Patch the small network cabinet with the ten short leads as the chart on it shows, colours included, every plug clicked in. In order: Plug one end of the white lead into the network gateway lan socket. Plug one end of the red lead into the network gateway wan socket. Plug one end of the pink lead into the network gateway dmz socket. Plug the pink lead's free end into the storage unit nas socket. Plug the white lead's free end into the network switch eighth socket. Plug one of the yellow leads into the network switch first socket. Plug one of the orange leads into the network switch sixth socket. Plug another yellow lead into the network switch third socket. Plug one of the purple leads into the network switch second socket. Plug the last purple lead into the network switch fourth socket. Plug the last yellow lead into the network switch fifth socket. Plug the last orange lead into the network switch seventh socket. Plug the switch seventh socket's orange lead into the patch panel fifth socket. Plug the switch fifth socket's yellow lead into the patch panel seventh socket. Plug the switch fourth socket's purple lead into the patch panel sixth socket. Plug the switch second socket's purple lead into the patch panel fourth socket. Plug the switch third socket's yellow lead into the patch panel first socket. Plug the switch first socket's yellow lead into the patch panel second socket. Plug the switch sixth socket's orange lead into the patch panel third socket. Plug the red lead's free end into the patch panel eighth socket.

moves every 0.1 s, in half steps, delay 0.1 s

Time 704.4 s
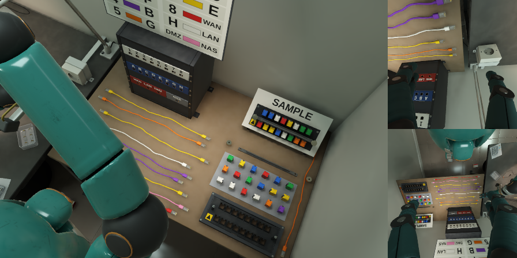C565 R446640317499600501412499547126t500425646i512574647m488574647e486619266 L399748400541577549423500564126t500575645i512426647m488426647e307728353

R537558510510496497500t500512500i500488500m500488500
R551580516513496495500
R557590518515496494500t500510499i500490499m500490499e563532469
R559594518517494493500t500507499i500490499m500490499
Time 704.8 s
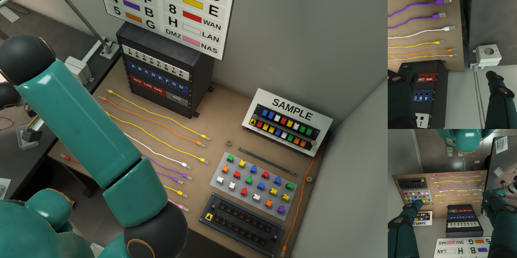C565 R454654320503600509411499545109t500436646i512562647m488562647e499625261 L400748400541577549424500564126t500575645i512426647m488426647e307728353

R558592517517494493500t500506500i500489500m500489500
R559594518515494494500t500506500i500488500m500488500
R559594518515494494500t500506500i500487500m500487500e548540470
R559596518517494493500t500507500i500488500m500488500
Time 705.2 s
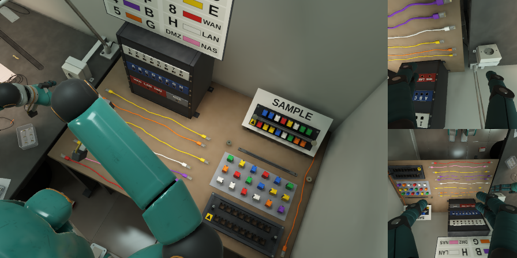C565 R467674324507598521409498541088t500444646i512549647m488549647e511635255 L399748400542577549424500564126t500575645i512426647m488426647e307728353

R558594517517496493500t500508500i500488500m500488500
R558594517517496493500t500509500i500488500m500488500
R559594518517494493500t500509500i500489500m500489500
R559596518517494493500t500509500i500495500m500495500
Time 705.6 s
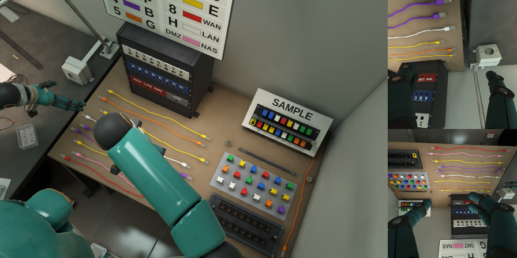C565 R480695328511594533407498537064t500453646i512535647m488535647e520645249 L399748400542577549424500564126t500575645i512426647m488426647e307728353

R557594518517494493500t500509500i500496500m500496500e529544473
R557594518517494493500t500512500e525540474
R559594518517494493500t500503500i500496500m500496500
R559592518517496493500t500514497i500487497m500487497
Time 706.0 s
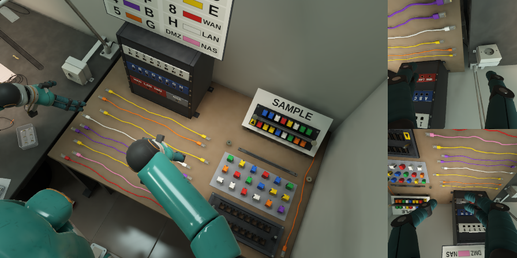C565 R492714332514589544406498533050t500463646i512530647m488530647e525653245 L399748400541577549423500564126t500575645i512426647m488426647e307728353

R559596518517496493500t500502500i500499500m500499500
R559594518517494493500t500514497i500492498m500492498
R557592518517494493500t500498501i500506501m500506501
R549580515515496494500i500505501m500505501
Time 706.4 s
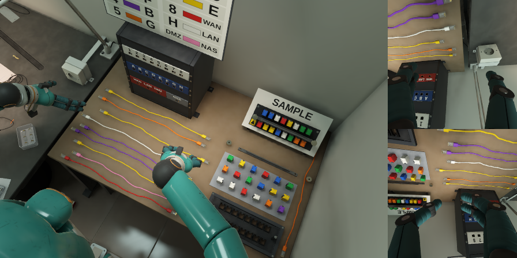C565 R505734337516582555404499529035t500472645i512524646m488524646e529664242 L399748400541577549423500564126t500575645i512426647m488426647e307728353

R541562513512498496500e508530503
R523534508508498498500
hold
hold
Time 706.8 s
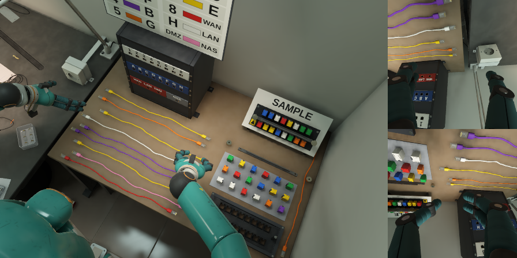C565 R514748340517577562404500526041t500470645i512528647m488528647e532671242 L399748400541577549423500564126t500575645i512426647m488426647e307728354

hold
R499508503496514509500t500504500i500496500m500496500
R497518506491530521500i500495500m500495500
R497524511488540529500t500504500
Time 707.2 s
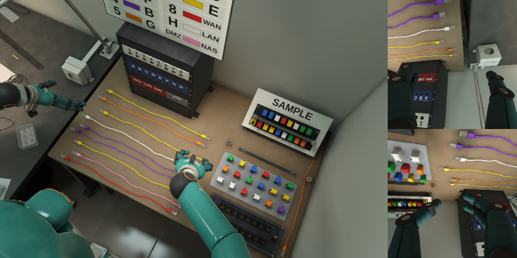C565 R514748340517578561405497531040t500471645i512528647m488528647e531671243 L399747400541577549423500564126t500575645i512426647m488426647e307728354

R495526512487546532500t500504499i500497499m500497499
R494528510487548532500t500514496i500490497m500490497
R494528510486550530500t500504499i500497499m500497499
R497528511487550527500t500509497i500492498m500492498
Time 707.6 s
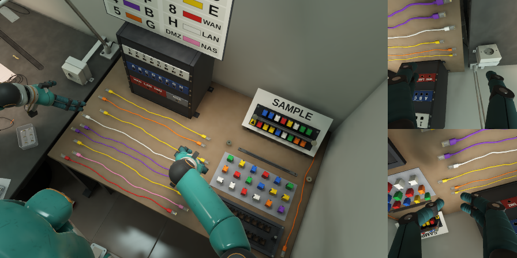C565 R512754342516586548423481560027t500478644i512522646m488522646e531673252 L399748400541577549423500564126t500575645i512426647m488426647e307728354

R497528511486552525500t500493503i500505502m500505502e489510544
R495528512486552525500e488510545
R495528512487552523500e488514542
R496532509484554522500e490520541
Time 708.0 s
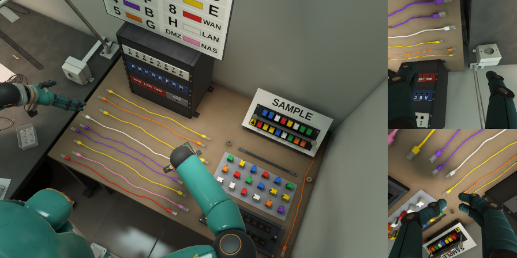C565 R511760344513594533457475587026t500478645i512521646m488521646e529676261 L400747400542576549423500564126t500575645i512426647m488426647e307728353

R496528509485554519500t500499500e487520541
R497528508484554517500e486520539
R499528507484554517500e486520537
R498532505483554516500
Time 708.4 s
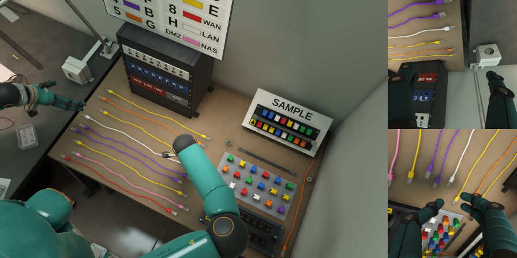C565 R510768346507599515504484599031t500475646i512523647m488523647e525681272 L399747400541577549423500564126t500575645i512426647m488426647e307728353

R500530504483554511500
R501532502485548510500
R501530502489536508500
R502520499493520504500
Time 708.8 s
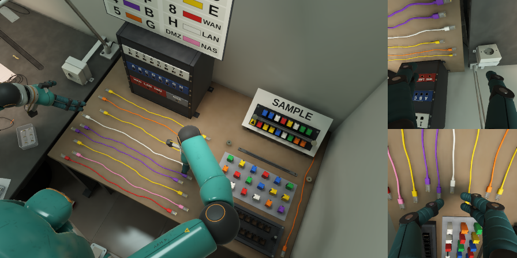C565 R510775346501600502542498591031t500475646i512523647m488523647e523687278 L399748400541577549423500564126t500575645i512426647m488426647e307728353

hold
hold
hold
R494518505t500505500i500496500m500496500
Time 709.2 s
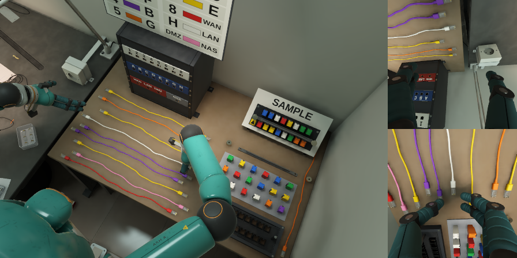C565 R510776346500600500547500588031t500475646i512523647m488523647e522688279 L399747400541577549423500564126t500575645i512426647m488426647e307728353

R488536511t500505499i500497499m500497499
R489546508t500515495i500488497m500488497
R496544505t500504499i500497499m500497499
R498536501t500513495i500490497m500490497
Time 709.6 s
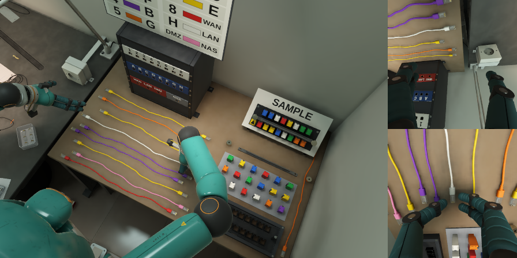C565 R508785348500600500546500589013t500486643i512516645m488516645e520694282 L399748400541577549423500564126t500575645i512426647m488426647e307728353

R500524500t500494503i500503502m500503502e497508506
R500512500
Rm500505502
hold
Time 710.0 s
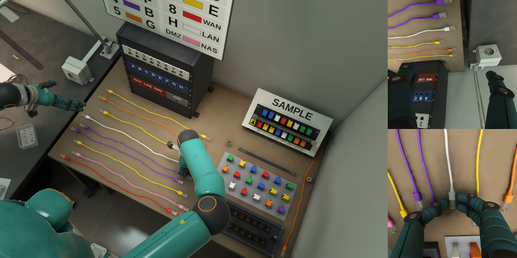C565 R508788348500600500546500589017t500482645i512517646m488517646e520695283 L399748400541577549423500564126t500575645i512426647m488426647e307728353

Rt500497501i500503501m500502501
Rm500502501
R499504498t500497501i500503501
R499508498i500503501
Ri500503501m500502501
Ri500504501m500503501
Rt500497501
hold
Rt500503500i500498500m500497500
R500506500t500505500i500496500m500496500
R500502500m500495500
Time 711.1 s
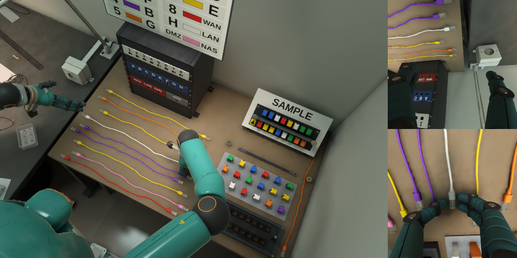C565 R508788348500600500546500589019t500481646i512518646m488517647e520695283 L399748400541577549423500564126t500575645i512426647m488426647e307728353

Rt500506500i500495500m500495500
Rt500506500i500495500m500495500
Rt500505500i500495500m500495500
Rt500502499i500499500m500499500
